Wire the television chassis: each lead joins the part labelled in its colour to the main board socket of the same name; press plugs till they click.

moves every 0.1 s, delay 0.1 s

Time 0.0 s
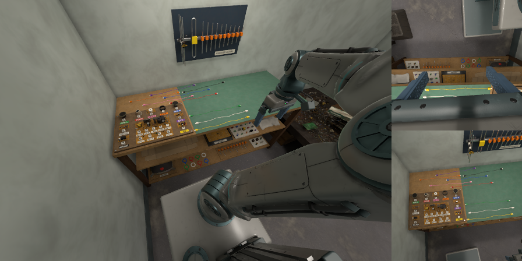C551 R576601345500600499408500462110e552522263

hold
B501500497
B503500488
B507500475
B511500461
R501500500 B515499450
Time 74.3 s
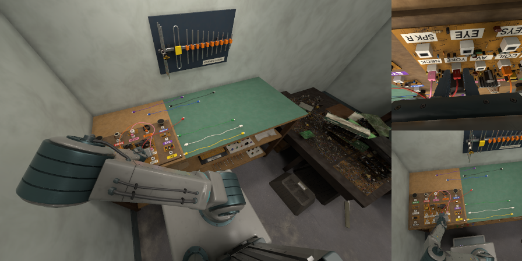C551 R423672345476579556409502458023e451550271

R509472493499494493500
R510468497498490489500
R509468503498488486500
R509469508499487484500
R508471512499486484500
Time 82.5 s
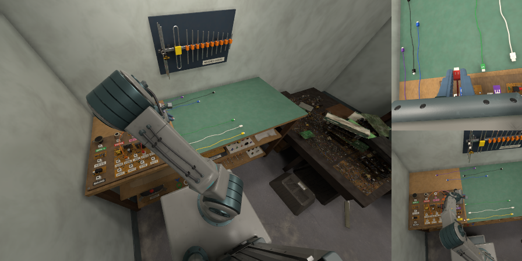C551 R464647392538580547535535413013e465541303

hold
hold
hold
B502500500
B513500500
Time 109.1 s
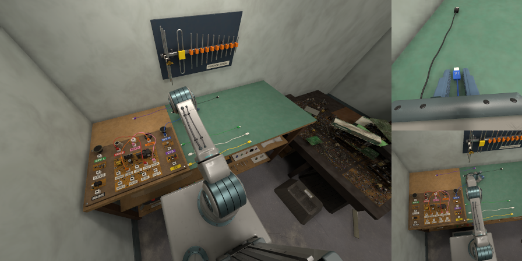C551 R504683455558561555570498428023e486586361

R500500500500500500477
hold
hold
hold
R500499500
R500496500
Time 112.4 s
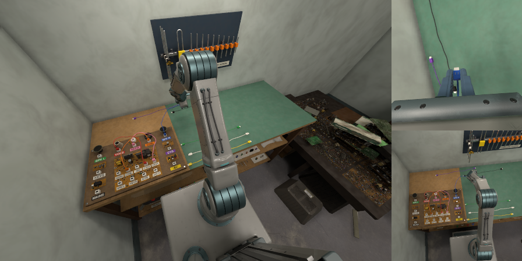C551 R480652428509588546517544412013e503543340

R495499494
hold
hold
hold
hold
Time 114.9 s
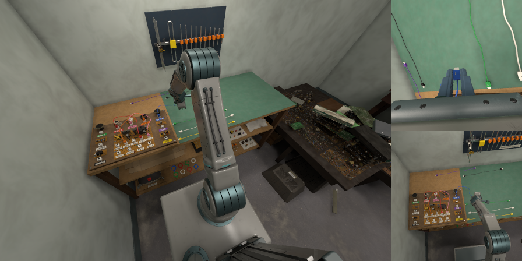C551 R479652426507589546514545412013e503542339

R494499493499502506500
R489499488498504511500
R485500483497506514500
R482500478496508517500
R480499476495508518500
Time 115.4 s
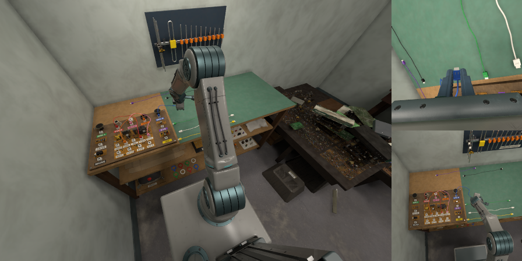C551 R474652421496590543500543410013e508539337

R478499475495509519500
R478500475495510518500
R476500473494511517500
R475500472494511517500
R474499471494511517500
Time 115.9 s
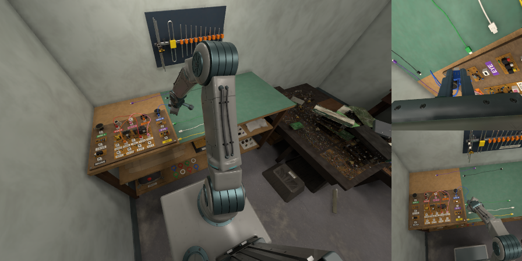C551 R463652408475589537473530409013e514536334

R473499469494512516500
R471499467494514514500
R469500466494515513500
R468499464495516512500
R467500463495516511500
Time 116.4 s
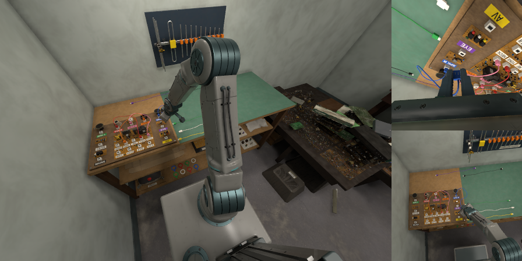C551 R449651391462585536446511417013e508533328

R466501462496517509500
R465504462496519508500e455496468
R467509464498519506500e452500468
R472516467500519504500e450507470
R477525473501519502500e448514475
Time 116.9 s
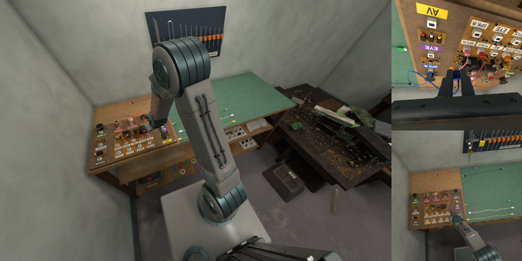C551 R433654373463582544422498438013e486532313

R483530480502518501500e449520479
R489530488502515500500e457521487
R494527493501511500500e468520493
R498519496501506500500e480514499
R499512498500503500500e490509502
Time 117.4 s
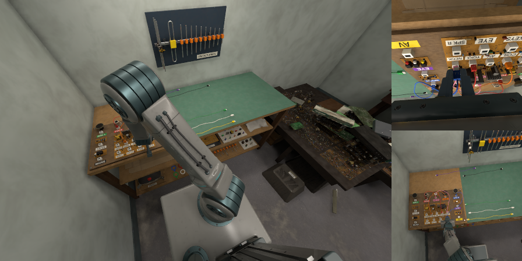C551 R427667366475580554409499460013e467541307

R499505500
R500502500
hold
hold
hold
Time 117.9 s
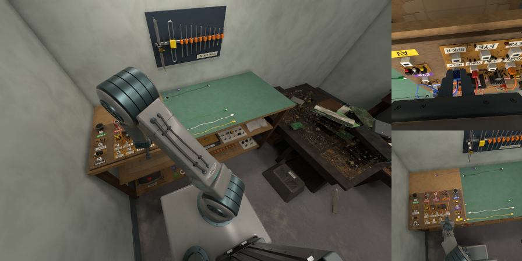C551 R427669365476580555408499461013e466542307

R500505499500499500500
R500509498
R500510499
R500507500
R500506500499499500500
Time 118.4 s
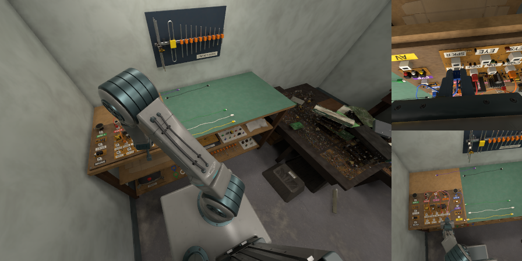C551 R427672365476580555408499460013e465544310

R500507499
R500507500499500499500
R500508500
R500511500498500499500
R500512500
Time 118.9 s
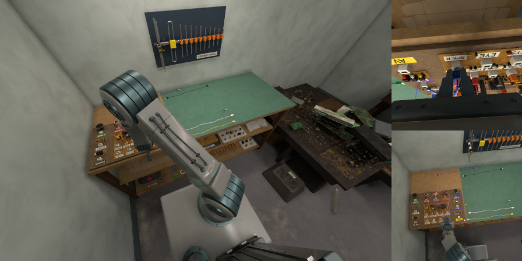C551 R426675365476580555408500460013e464546312

R500510500
hold
R500503500499500499500
R501498499500500500500
hold
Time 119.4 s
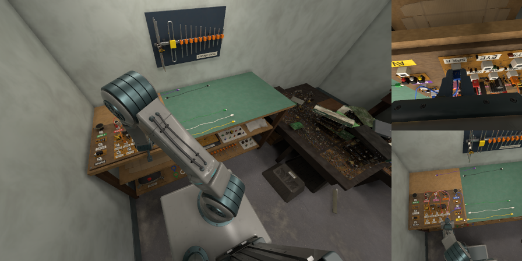C551 R426676365476581554408499460013e464546311

hold
R501497500500500500510
hold
hold
R500500500
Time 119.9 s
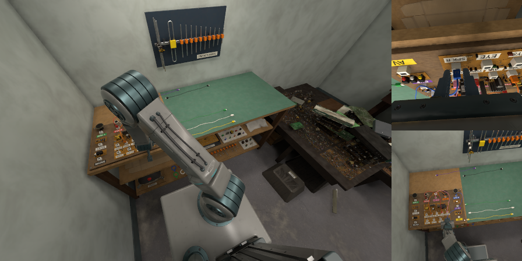C551 R427675365475580554409499460023e464545311

R500500500
R502496497
R505491493499501500500
R507483490496503501500
R510477489493506503500
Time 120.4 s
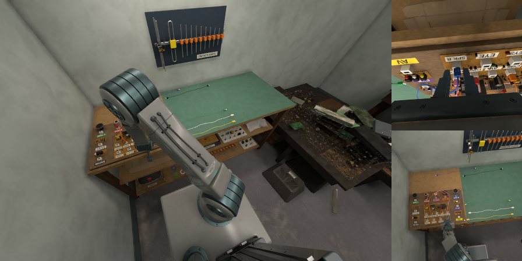C551 R428672362476581553408498461023e467542309

R511474491489508505500
R512474496486510506500
R513477501485512506500
R514479504484512506500
R516483505484512506500
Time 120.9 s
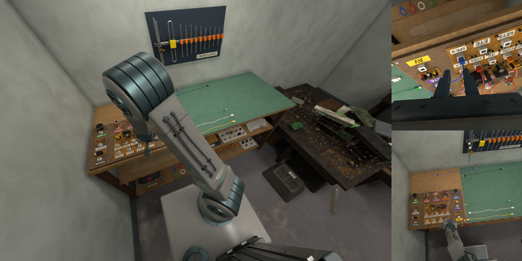C551 R435658361476590535403481483023e477532301

R519486508484512507500
R522490509484512506500
R524492510484513506500
R525495510484512506500
R525497510485512507500
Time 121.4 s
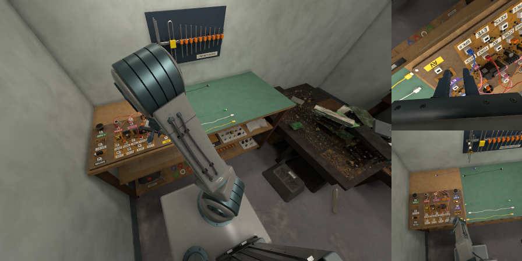C551 R445654365472594517405470509023e483530304

R525499511485512506500
R525500510484512506500
R525501510484512506500
R525501510484512507500e504508522
R525501509484512507500
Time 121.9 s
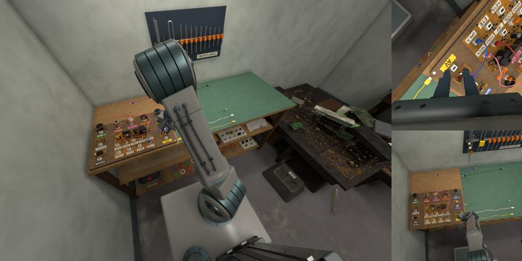C551 R457654370463593499414466537023e486532314

R524502509484512506500
R525504510484512506500
R525505510484513506500
R524507509484513507500
R523508509485512507500
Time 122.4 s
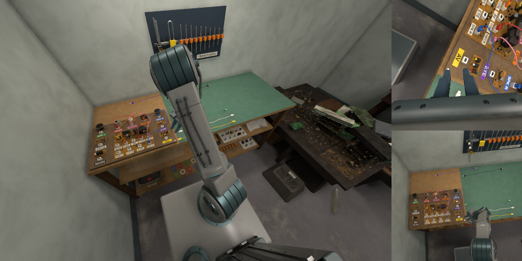C551 R469656375451585483428471564023e490539328

R523510509485512506500
R522512509485512506500
R521514508484512507500
R519516507484512507500
R517518506484512506500
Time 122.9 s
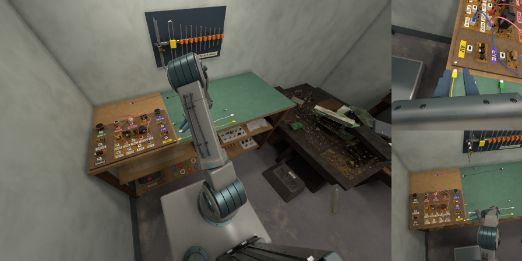C551 R480662379437573473447485583023e496550344

R514520505485512506500
R510520504488510505500
R507519503491508504500e507525520
R503514501494505503500
R500510500
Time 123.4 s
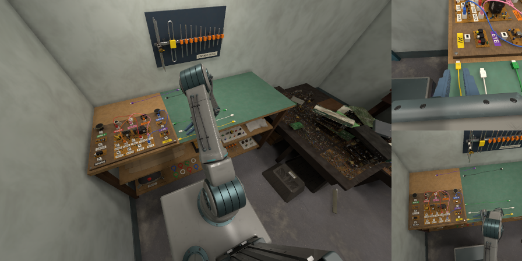C551 R484672381427562470462499592023e500563355

R499505500
hold
hold
hold
R494503498
R487508496499500500500
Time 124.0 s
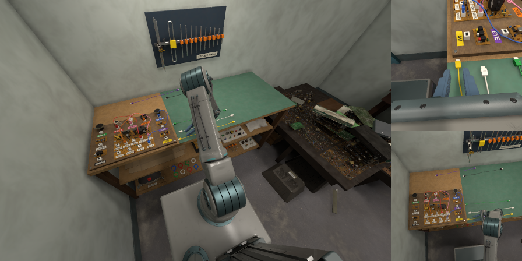C551 R484673381427562471462499592023e500564356

R479513493
R476516492499500500500
R480516493
R487514496
R494511498
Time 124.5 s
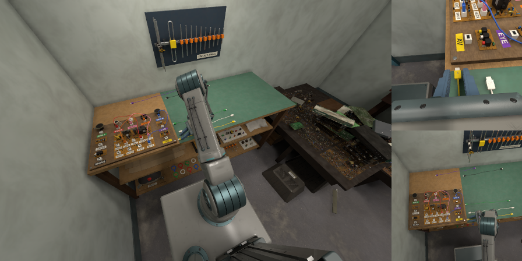C551 R474681377427561470461500592023e496568357

R497508499
hold
hold
R500500500
R500500500500500500477
hold
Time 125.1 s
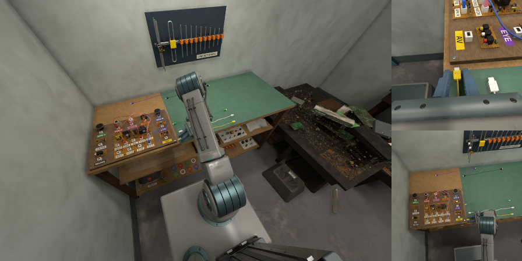C551 R474682377427561470462500592023e495569358

hold
hold
R500498499
R500494499
R500489500
R500485500
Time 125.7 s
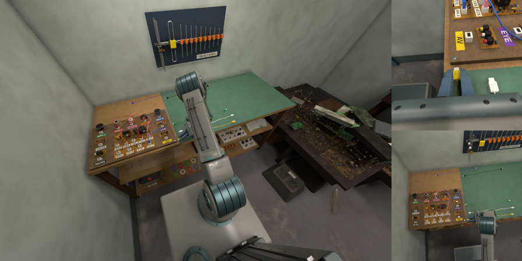C551 R474681377427561470462500592013e495567357

R500485500e497490493
R500487500
R500491500
hold
hold
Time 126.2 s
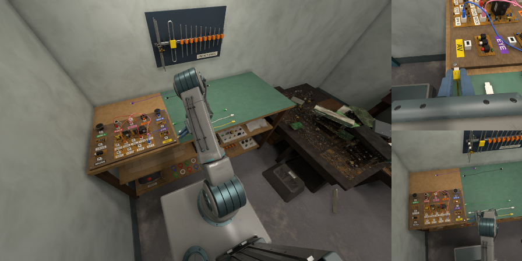C551 R473675377427561470462500592013e495563354

hold
hold
R499498500502499499500
R499496500505499497500
R498493500510497494500
R497491499514496492500
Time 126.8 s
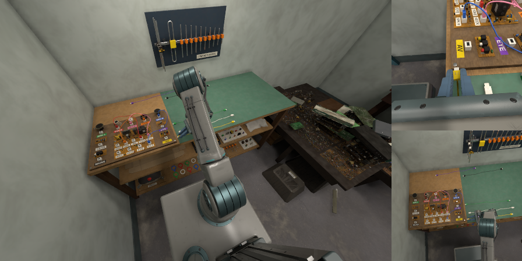C551 R473674377430566473460495591013e493560351

R496490499516495491500
R495489500517494491500
R495489500517493490500
R495488500517493490500
R495488499517493490500
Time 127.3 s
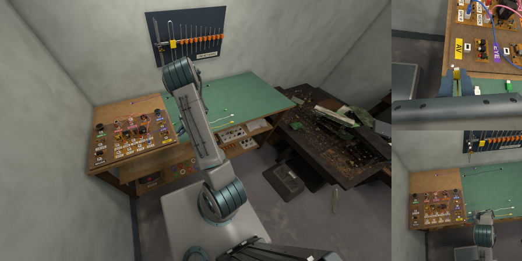C551 R471669377443581486449479583013e488547337

R496488500516492490500
R496488500516491490500
R495487500516491490500
R494487499515491490500e494484470
R494487499515491490500e494485471
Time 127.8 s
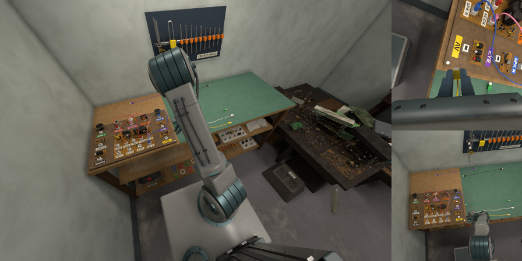C551 R469663377458591503433467567013e486537323

R494487500515490490500
R494487500515489490500
R493487500514489490500
R492487499513489490500
R491487499513488490500
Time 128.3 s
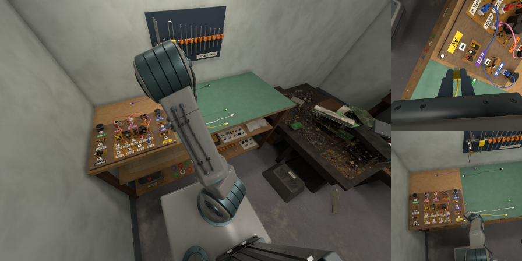C551 R465656377473594522416466542013e486531310

R489489499513488490500
R488493499513487490500
R486497499513487490500
R486503500512486490500
R486508499512486491500
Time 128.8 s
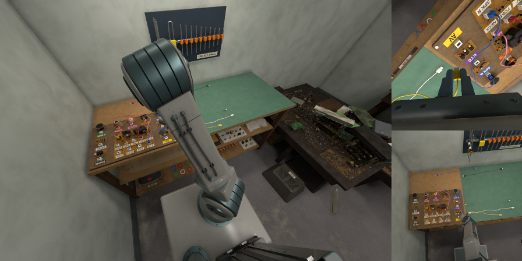C551 R459653376482591537404475514013e484529303

R490512500510487492500
R494511500509488493500e521502527
R493513500509487493500e515505527
R491515499510486494500e509509526
R492517500510484494500e503511526
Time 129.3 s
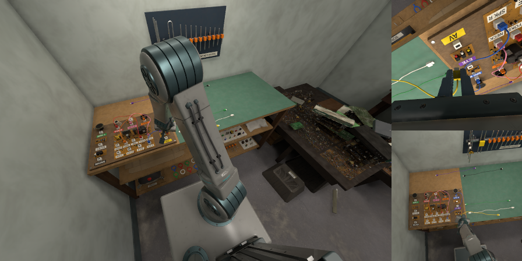C551 R455659376484586548401487490013e491531316

R494519500510483494500e500514526
R494520500509484495500
R495520499507486496500
R497517499505490498500
R499512499503494499500
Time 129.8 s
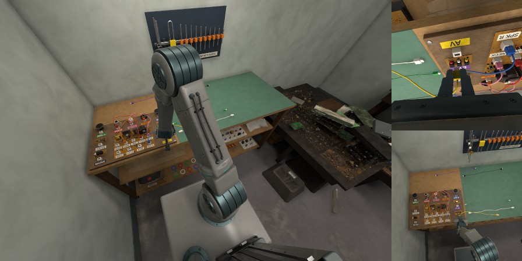C551 R452668376477580555407499463013e490538327

R500508500
R500503500
hold
hold
R500504499500499499500
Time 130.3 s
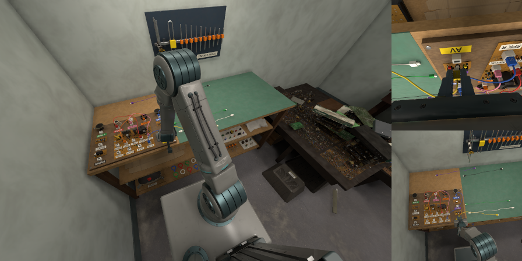C551 R452671376475579556408499460013e489540329

R499508498
R499509498
R499507499
R500506500
R500507500499499500500
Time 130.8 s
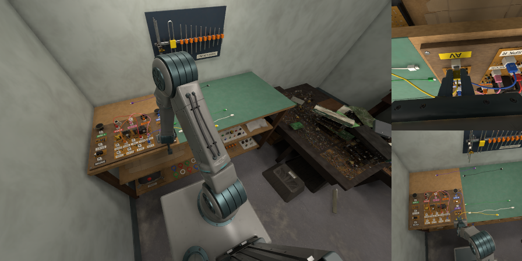C551 R452674375476580555409500459013e487542332

R501507500
R501509500499500499500
R500512500498500499500
R500512500
R500509500498500499500
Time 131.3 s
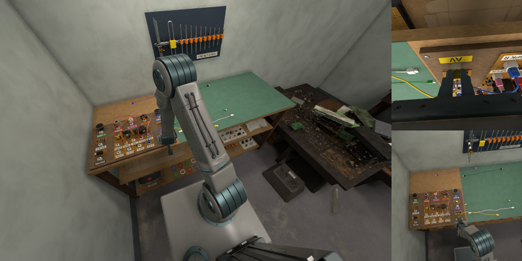C551 R451676375475580555409500459013e486544334

R501507500
R501503500498500499500
R501499500499500500500
R500498500
hold
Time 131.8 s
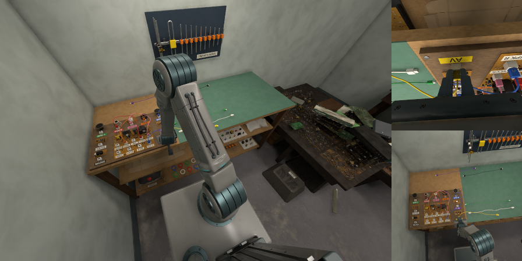C551 R452676375476580555409500459013e487544333

hold
R500498500501500500510
hold
hold
hold
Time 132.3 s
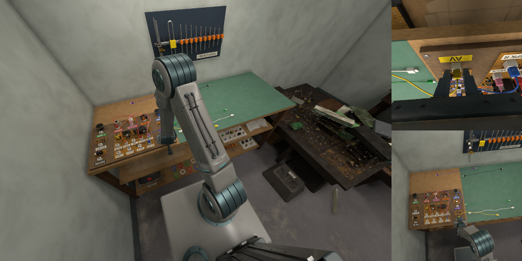C551 R452676375476580555409501459023e486544332

R501500499
R503496496
R505490493499499500500
R508480491498496498500
R512472490498493496500
R516467493497489493500
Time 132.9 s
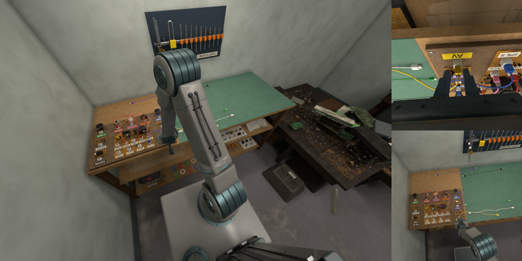C551 R455669372475581552411502455023e491537326

R519467499496486491500
R523470507495485489500
R527476511495485488500
R531484513496485488500
R533490515497485488515
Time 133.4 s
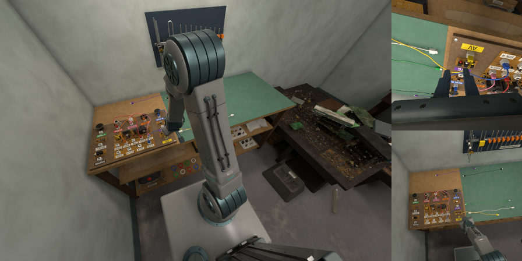C551 R468655375479590539429514431024e502526314

R535495516497485487500
R534497516497486486517
R533499514497486485500
R532500514497487485515
R531501514497487485500
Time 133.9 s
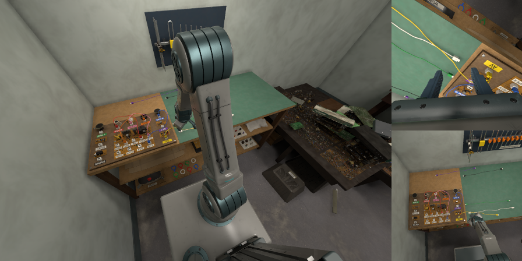C551 R483654382492595531450523416068e503526315

R531501514497488485507
R530500513498488485500
R530499513498488484500
R529500512497488483500
R527500513497489483500
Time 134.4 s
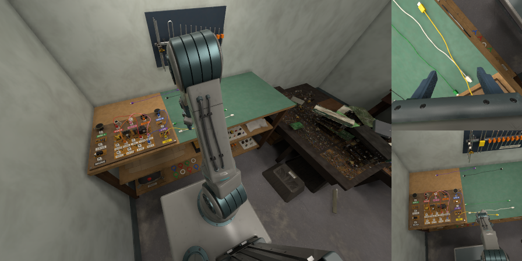C551 R498654389511596527477529407075e499529318

R526501512497490483500
R526501511497490483500
R526501511497490483500e478512507
R525501511497491483500
R524502511497491483500
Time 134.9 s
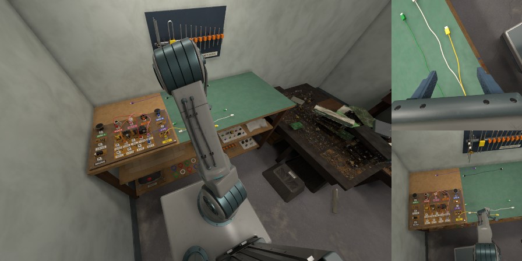C551 R512654396536590526504526404075e490535322

R524503510496492482500
R524504510496492482500
R522506510496492482500
R520509509496493482500
R519511509496494481500
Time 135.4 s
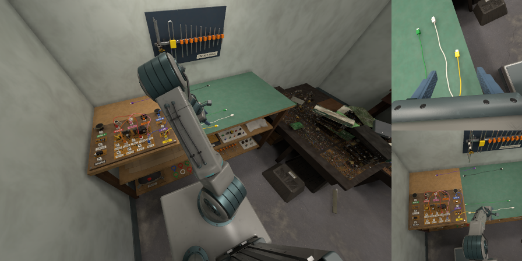C551 R524657401558577526524515404075e478545327

R517513508496494481500
R515515506495494482500
R513516505496495485500
R511516504497497489500
R508512503499498493500
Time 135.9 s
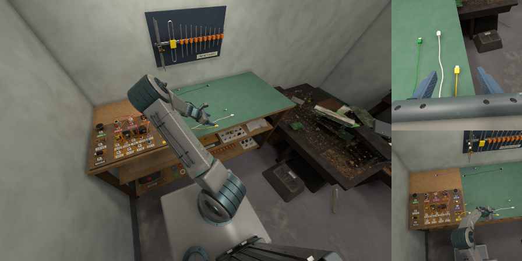C551 R530664403574562527533501406075e464562333

R505508502
hold
R501502500500500500500
hold
hold
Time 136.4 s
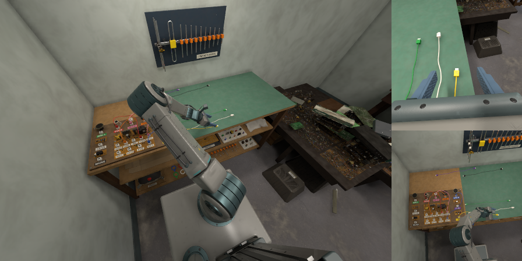C551 R531666404575560528534500406075e462566334

hold
R503505501499502500476
R506511503499503500460
R510519506499505500460
R512523507500506500481
R512524507500507500500
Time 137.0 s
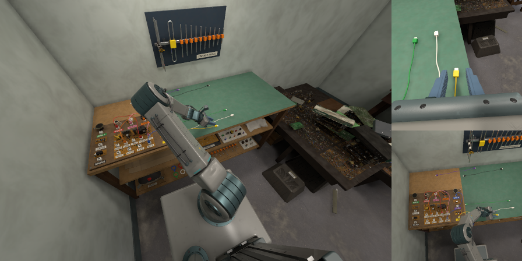C551 R534671405577560523529499404024e465571340

R511523506499505500500
R508518504499503500500
R506514502500501501500
R503509501
R503506501
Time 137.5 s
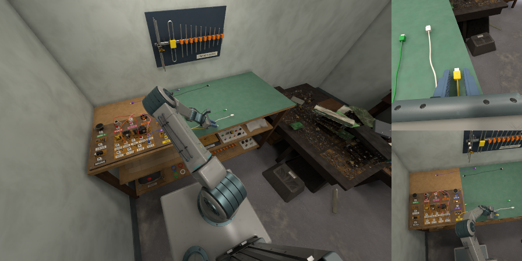C551 R538681407578561518523499403024e467578346

hold
hold
hold
R500500500500500500476
hold
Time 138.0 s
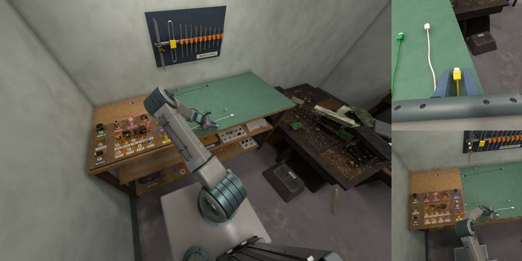C551 R539682408577561518523499403013e467579347

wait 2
R500498499
R500494499
R500489500
R500485500
R500485500
